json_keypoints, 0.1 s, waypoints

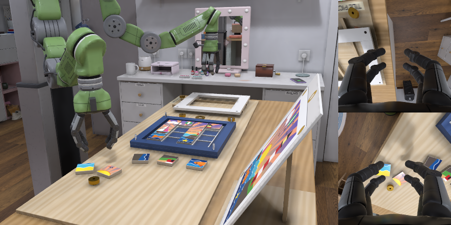R 398 -440 73, 1 1 -100, 80 60 1, 44, tips 18 -30 147, 18 30 147, -18 30 147, -18 -30 147. L 485 425 124, 0 0 -100, 10 100 0, 39, tips 18 27 147, 18 -28 146, -18 -28 146, -18 28 147. Base. Camera 884 -1132 400, -36 89 -29, 93 36 -3
{"right": {"points": [396.9, -441.4, 193.4, 372.3, -459.7, 73.1, 423.3, -421.1, 73.7], "thumb": [18.4, -29.7, 146.7], "index": [18.4, 30.3, 146.9], "middle": [-18.4, 30.1, 146.8], "ring": [-18.4, -30.1, 146.7]}, "left": {"points": [485.1, 425.5, 243.8, 488.0, 454.6, 123.8, 482.2, 396.2, 123.9], "thumb": [18.4, 27.2, 146.5], "index": [18.4, -27.6, 146.4], "middle": [-18.4, -27.6, 146.4], "ring": [-18.4, 28.0, 146.6]}, "base": [0.0, 0.0, 0.000]}

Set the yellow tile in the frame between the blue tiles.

{"right": {"points": [384.2, -475.2, 182.7, 357.2, -491.4, 62.6, 412.3, -459.0, 62.8], "thumb": [18.4, -29.8, 146.7], "index": [18.4, 30.4, 146.8], "middle": [-18.4, 30.4, 146.8], "ring": [-18.4, -30.4, 146.6]}, "left": {"points": [485.3, 426.0, 243.6, 488.2, 455.5, 123.6, 482.3, 396.3, 123.6], "thumb": [18.4, 28.5, 147.0], "index": [18.4, -28.6, 147.0], "middle": [-18.4, -27.8, 146.2], "ring": [-18.4, 28.1, 146.5]}, "base": [-0.2, -0.1, 0.000]}
